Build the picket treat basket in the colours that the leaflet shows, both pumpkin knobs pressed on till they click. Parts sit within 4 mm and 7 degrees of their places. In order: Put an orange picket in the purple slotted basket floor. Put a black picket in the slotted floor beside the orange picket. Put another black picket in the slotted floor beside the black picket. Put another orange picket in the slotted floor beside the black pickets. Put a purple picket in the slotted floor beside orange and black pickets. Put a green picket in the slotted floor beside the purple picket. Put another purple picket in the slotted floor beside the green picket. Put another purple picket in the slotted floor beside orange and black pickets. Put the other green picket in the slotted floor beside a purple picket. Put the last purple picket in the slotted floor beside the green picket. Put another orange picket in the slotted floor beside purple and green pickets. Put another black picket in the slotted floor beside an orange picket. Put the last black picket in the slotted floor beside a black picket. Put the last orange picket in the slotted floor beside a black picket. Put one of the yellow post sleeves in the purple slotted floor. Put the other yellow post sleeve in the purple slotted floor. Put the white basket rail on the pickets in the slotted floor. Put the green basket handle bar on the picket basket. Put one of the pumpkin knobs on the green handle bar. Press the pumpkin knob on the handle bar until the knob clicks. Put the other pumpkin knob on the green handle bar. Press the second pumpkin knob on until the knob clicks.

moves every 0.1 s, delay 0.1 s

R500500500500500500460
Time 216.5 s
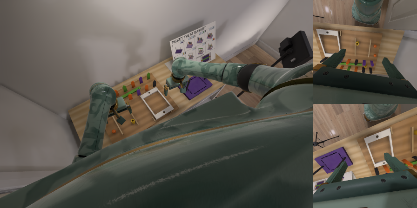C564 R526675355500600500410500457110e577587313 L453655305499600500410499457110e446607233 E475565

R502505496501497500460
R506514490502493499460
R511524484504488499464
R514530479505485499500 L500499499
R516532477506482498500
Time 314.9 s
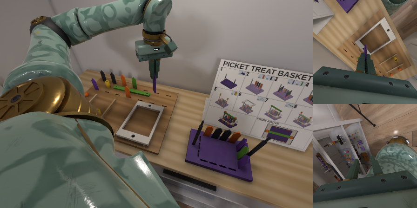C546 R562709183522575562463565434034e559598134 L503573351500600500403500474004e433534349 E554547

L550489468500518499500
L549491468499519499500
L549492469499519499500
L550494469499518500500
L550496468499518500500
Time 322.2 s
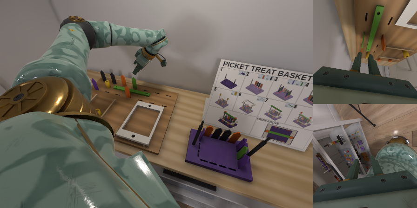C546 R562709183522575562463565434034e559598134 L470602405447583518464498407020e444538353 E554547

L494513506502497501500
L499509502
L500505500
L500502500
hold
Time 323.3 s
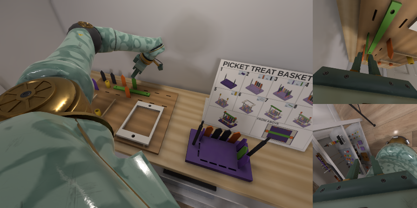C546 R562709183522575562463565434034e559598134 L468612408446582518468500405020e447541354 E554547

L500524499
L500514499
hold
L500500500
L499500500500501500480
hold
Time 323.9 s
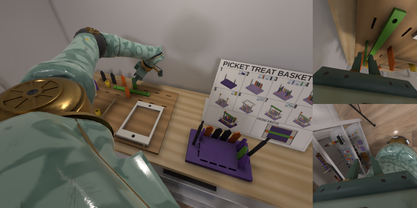C546 R562709183522575562463565434034e558598134 L468619408446582518468500405020e449544354 E554547

hold
hold
L500498500
L500489500
L500477500
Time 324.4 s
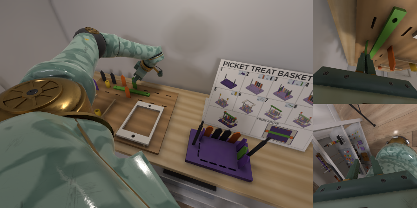C546 R562709183522575562463565434034e558598134 L468618408446582518467499405004e448544354 E554547

L500464499
L501455499
L505450495500502500500
L510449488500505500500
L518458476500511501500
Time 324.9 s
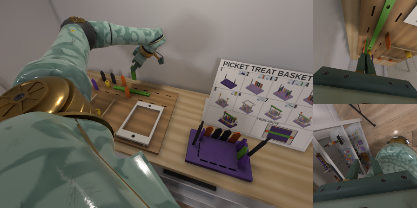C546 R562709183522575562463565434034e558598134 L470595406447582521464500407004e441535352 E554547

L526470466500516501500
L531481461500519501500
L533486459499519500500
L534488458499519500500
Re500500500 L534487458499520500500e510486502
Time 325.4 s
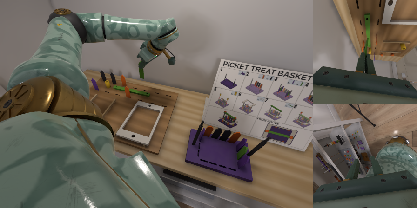C546 R562709183522575562463565434034e559598134 L486584386456582537436500423004e439532351 E554547

L534487458500520500500e514483502
L534487458499520500500e517481502
L534488458499520500500e522481502
L534488458499520500500
L535488458500520500500e530481501
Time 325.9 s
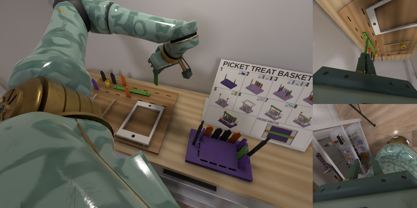C546 R562709183522575562463565434034e558597134 L503577365472582550413500451004e449522352 E554547

L535488457499520500500e534479499
L535488457499520500500e536482498
L535489457499520500500
L535491457499520500500
L535492457499520500500
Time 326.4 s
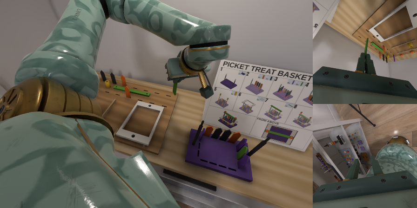C546 R562709183522575562463565434034e558598134 L521571343491581557401500484004e468513351 E554547

L535493456499520500500
L535495457499520500500
L535497457499520500500
L534502458499520500500
L529516464499517500500e538510490
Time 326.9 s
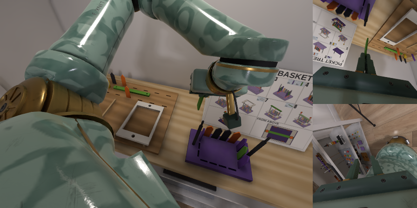C546 R562709183522575562463565434034e558598134 L539569321510582557402499519004e489508345 E554547

L522531473499513499500e534522493
L512545484499508499500e527524495
L504554493e522521495
L500558498e519523496
L499556499
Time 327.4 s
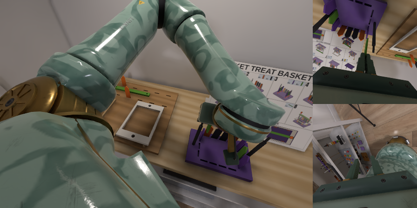C546 R562709183522575562463565434034e558597134 L545591314518582555405500531004e503519342 E554547

L499549499
R500499500 L499539499
L499527499
L499517499
L500509499
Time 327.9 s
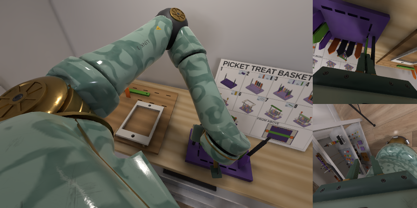C546 R562709183522575562463565434034e558597134 L545610314518582555405500531004e508530341 E554547

L500506500
hold
hold
hold
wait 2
L499504500
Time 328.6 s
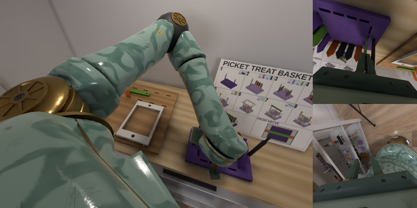C546 R562709183522575562463565434034e558597134 L545611314518582554405500531004e508531341 E554547

L498508499501500499500
L499509499e506501495
L500508500e506498495
L500509500500500501500
L500511500500500502500
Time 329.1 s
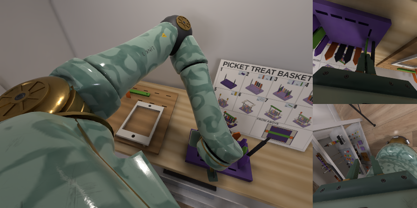C546 R562709183522575562463565434034e558598134 L545616314518581555405500531004e511533339 E554547

L500507499
L500503499
hold
hold
hold
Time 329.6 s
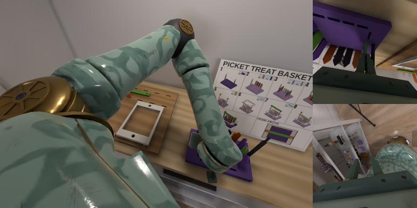C546 R562709183522575562463565434034e558597134 L545618313517581556405499531004e512534338 E554547

hold
hold
hold
L500501500500501500510
L500501500500501500509
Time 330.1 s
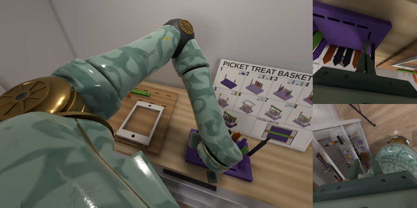C546 R562709183522575562463565434034e558597134 L545618313517581556405499531014e512534338 E554547

L500500500499500500500
hold
L500497500
L502489499
L503478499
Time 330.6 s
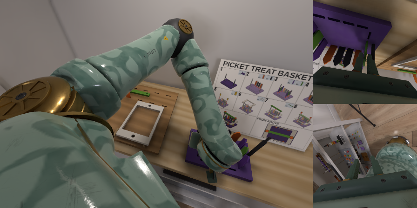C546 R562709183522575562463565434034e558597134 L545617313517582555405499531013e511533339 E554547

L502466499
L500456500
L500448501
L497447503500499500507
L488454509500495500500e473473509
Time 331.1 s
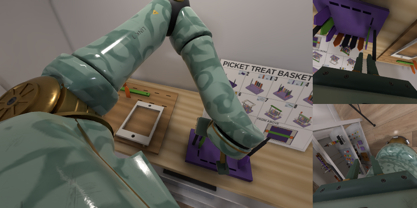C546 R562709183522575562463565434034e558597134 L545594314518582555405499531020e505516340 E554547

L477465519499491500500e465483513
L467482530498486499500
L463495539498483499500
L463501544498482499500
L463503544498483499500
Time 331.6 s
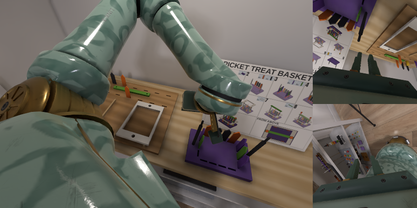C546 R562709183522575562463565434034e558598134 L530585329506584555400502508020e481513349 E554547

L462505543498484499500
L460505541498485499500
L458506539498486499500
L456506536498486499500
L453506533499486499500e438531494
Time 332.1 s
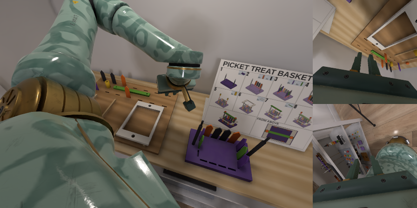C546 R562709183522575562463565434034e558598134 L509587350494586550402504481020e449521352 E554547

L451506529499486499500e438541489
L448507524498486499500e440545482
L451507519498487500500e448539477
L462505512499490500500e465526481
L473503508500493501500e477513485
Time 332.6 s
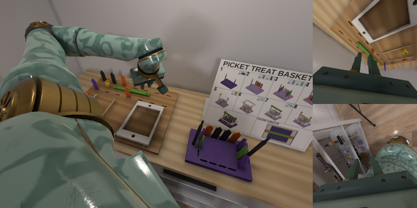C546 R562709183522575562463565434034e559598134 L485591362486588544408505460020e421541343 E554547

Re500500499 L479502506500494501500e483502488
L480503506500495501500e485500490
L480502505500495500500
L472503509499492499500
Re500500500 L460506516498488499500e473500476
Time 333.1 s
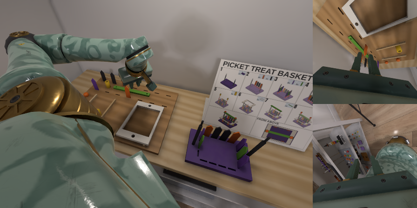C546 R562709183522575562463565434034e558598134 L473592365481589542413505450020e411542336 E554547

L452507523498485499500e473494473
L451507528498484499500e480489478
L453507530498484499500e485488483
L454507531498485499500
L455506531498485499500
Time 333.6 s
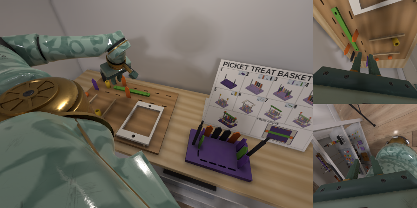C546 R562709183522575562463565434034e558598134 L449596379473591531430504428020e401538325 E554547

L454506531498485499500
L455507531498485499500e500504500
L455507531498484499500e503505504
L456507531498485499500e507504509
L456507530498485499500e509502511
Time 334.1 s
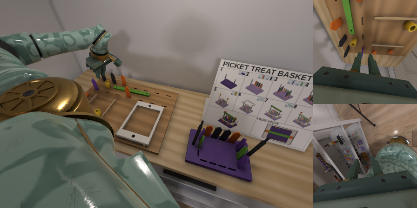C546 R562709183522575562463565434034e558598134 L425600395469593518453502412020e402539326 E554547

L462510526498487499500e511505514
L471514521499490499500
L483514514500494500500
L492513507
L498509502500500500500
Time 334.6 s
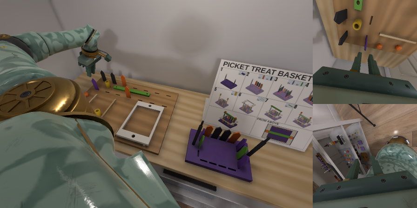C546 R562709183522575562463565434034e558598134 L411606405468594511468500405020e406541331 E554547

L500506500500500500500
L500504500
hold
hold
hold
hold
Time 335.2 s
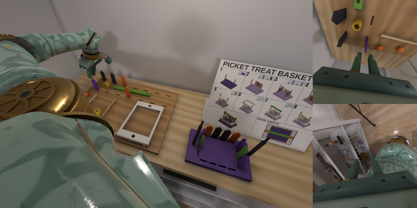C546 R562709183522575562463565434034e558598134 L411608405467594511468500405020e407541332 E554547

L500510499
L500520499
L500524499
L500521499
L500513499
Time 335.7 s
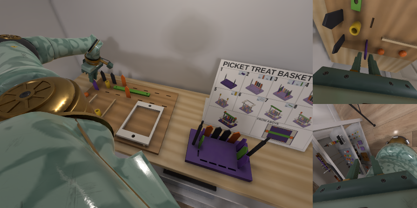C546 R562709183522575562463565434034e558598134 L411617405467594511468500405020e409542333 E554547

hold
L500500500
L500499500500500500480
hold
hold
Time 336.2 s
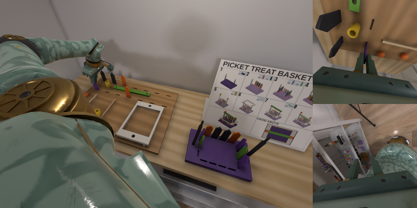C546 R562709183522575562463565434034e558598134 L411618405467594511468500405004e409542334 E554547

hold
L500498500
L500489500
L500478500
L500465499e493498493
L501456499e493496492
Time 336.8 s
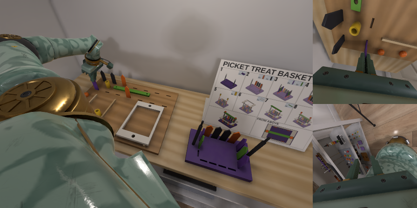C546 R562709183522575562463565434034e558598134 L411612405467594511468500405004e407541332 E554547

L507450496500502500500e492494491
L514450490500505500500
L526460480500509500500
L536474472499512500500
L542484468499514500500
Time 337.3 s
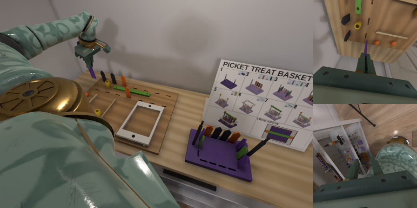C546 R562710183522575562463565434034e558598134 L419590399469594515459501409004e402537326 E554547

L545490466499515500500
L546492465499516500500
L546492465499516500500
L546492465499515500500
L546492465499515499500e506500507
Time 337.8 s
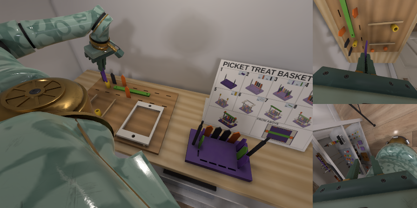C546 R562710183522575562463565434034e558598134 L442584382473594523436500424004e401533324 E554547

L546492465499516499500e508503510
L547491466499516499500e512502515
L547492466499516500500e516502520
L548492466499516500500
L549492469499516500500
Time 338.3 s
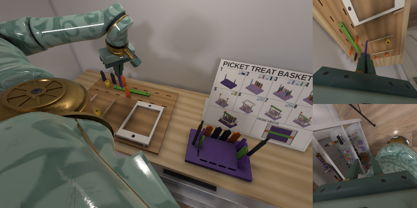C546 R562709183522575562463565434034e558598134 L466579364481594529417500444004e408534332 E554547

L551492473499516500500
L553492475499516500500
L554492475499516499500
L552492473499515499500e555505529
L550491470500515499500e558494523
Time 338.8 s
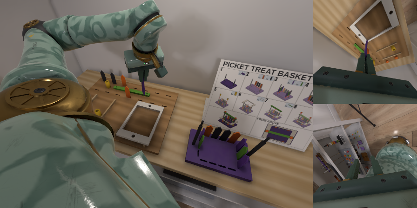C546 R562709183522575562463565434034e558598134 L493575350490594533405500470004e432538349 E554547

L546491466500514500500e558487518
L543492463500514500500e556483513
L541492460499515500500e555480508
L539492458499516499500e555478502
L538493457499516499500e556476496
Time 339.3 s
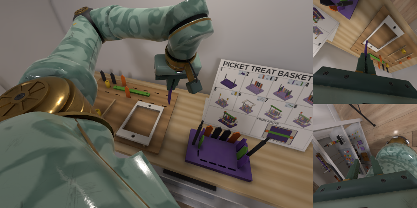C546 R562709183522575562463565434034e558598134 L516570331498594535400500496004e463528355 E554547

L538495457499516500500e557476492
L541497459499517500500e557483488
L542502462499516499500
L537515469499513499500
L528531478499510499500
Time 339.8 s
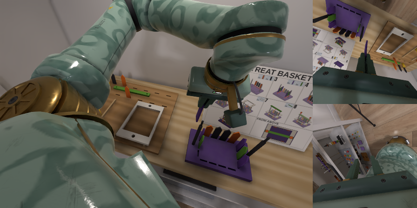C546 R562709183522575562463565434034e558598134 L537569311508594534403500524004e491522349 E554547

L516545488499506499500
L505554496
L500557499
L499556500e502529501
L499549500e503518499
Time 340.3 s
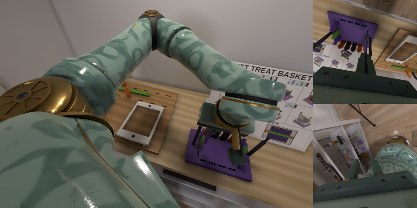C546 R562709183522575562463565434034e558598134 L543594306511594533405500531004e497537348 E554547

L499539499e503513499
L499527499e503508499
L499518500e502506499
L499510500e501500500
L499505500e501498499
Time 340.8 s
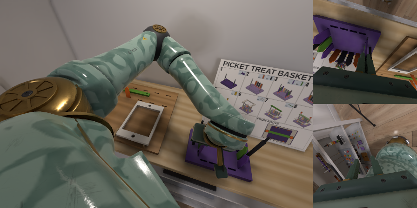C546 R562709183522575562463565434034e558597134 L542610306511594533405500531004e499541347 E554547

L500502500
hold
hold
hold
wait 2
L499504500
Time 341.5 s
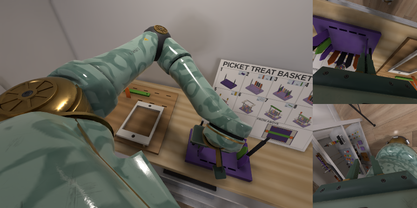C546 R562709183522575562463565434034e558598134 L543612306511594533405500531004e499541347 E554547

L498508500501500499500e503499499
L498509500e504498498
L499508500e504497498
L500509499500500501500e505502497
L500511500500500502500e505507496
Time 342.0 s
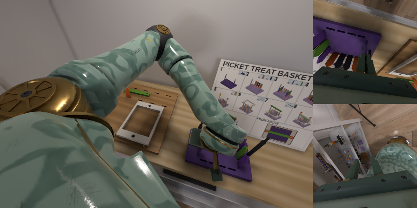C546 R562709183522575562463565434034e558597134 L542616306511594534405500531004e501540346 E554547

L500508500
L500503500
hold
L500502500500500501500
hold
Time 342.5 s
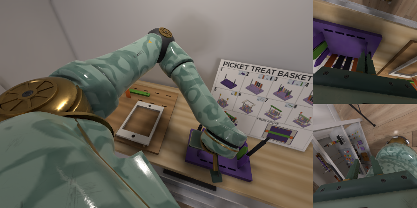C546 R562709183522575562463565434034e558598134 L543618306510594534405499531004e502541346 E554547

L499502500
hold
hold
L499502500500500500510
L499502500500500500509
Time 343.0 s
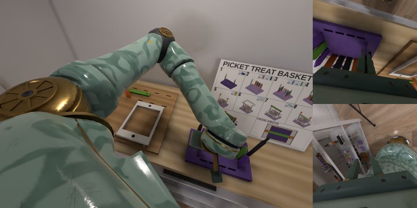C546 R562709183522575562463565434034e558598134 L542618306510593534405499531008e502541346 E554547

hold
hold
L500498500
L502490499
L503481499
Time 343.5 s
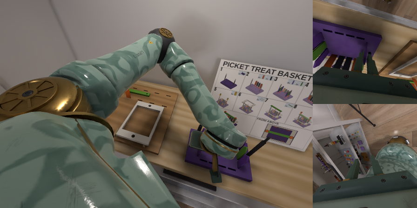C546 R562709183522575562463565434034e558598134 L543617306510594534405499531013e502541345 E554547

L502468499
L501457500
L500448500
L498446502500499501507
L491453510499495500500
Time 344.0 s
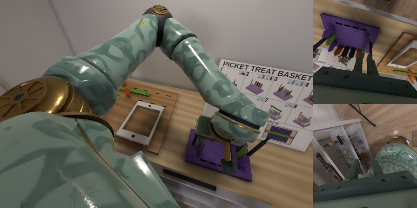C546 R562709183522575562463565434034e558598134 L543594306510594534405499531017e499526346 E554547

L482464519498490499500
L473480528497485499500e456496516
L468493533496482498500e449507517
L467501536496481498500
L467502536496481498500
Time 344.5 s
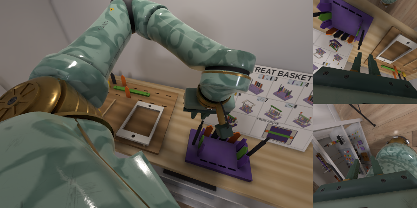C546 R562709183522575562463565434034e558597134 L530584320505595530400504505020e475524353 E554547

L466503536496481498500
L464505536496481498500
L463507535496481498500
L463508534497481499500
L463509533497481499500
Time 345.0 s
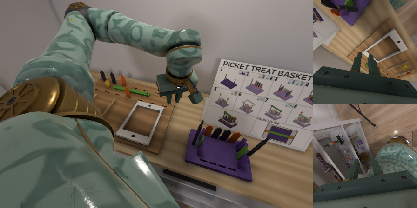C546 R562709183522575562463565434034e558597134 L511587339500597523404506471020e444531353 E554547

L463509533496481498500
L463510534496481498500
L464511534496481498500
L465511535497481498500
L465511535497481499500
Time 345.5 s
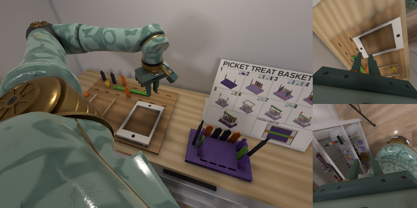C546 R562709183522575562463565434034e558597134 L492593356498599514420507440020e421539343 E554547

L465510535496481499500
L465510535496481498500
L465510535497481498500
L466510535497481498500e490507489
L466511535496481498500
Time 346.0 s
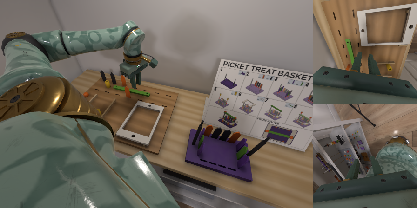C546 R562709183522575562463565434034e558597134 L474598375498600505446503416020e412543336 E554547

L468511534496482498500
L473514528497485499500
L480516521499489499500
L489515512500494500500
L495513506500497500500
